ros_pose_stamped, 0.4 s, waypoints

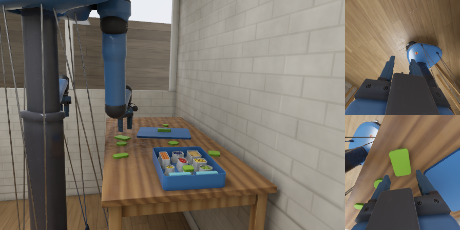R 386 -50 67, 0 -1 -100, 100 -5 0, 72. L 329 400 108, 0 0 -100, 0 -100 0, 42. Base. Camera -833 -949 434, 89 43 -18, 44 -90 4
right_pose: {position: {x: 0.3864, y: -0.0497, z: 0.0666}, orientation: {x: 0.725, y: 0.688, z: -0.003, w: 0.003}}
right_gripper: {position: 0.0723}
left_pose: {position: {x: 0.3294, y: 0.3996, z: 0.1076}, orientation: {x: 1.000, y: -0.001, z: -0.002, w: 0.000}}
left_gripper: {position: 0.0423}
base: {forward: 0.0000, left: 0.0000, turn_left: 0.000}

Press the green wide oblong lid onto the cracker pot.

right_pose: {position: {x: 0.3830, y: -0.0291, z: 0.0406}, orientation: {x: 0.724, y: 0.690, z: 0.001, w: 0.000}}
left_pose: {position: {x: 0.3295, y: 0.3995, z: 0.1070}, orientation: {x: 1.000, y: -0.001, z: -0.002, w: 0.000}}
base: {forward: -0.0001, left: 0.0004, turn_left: 0.001}
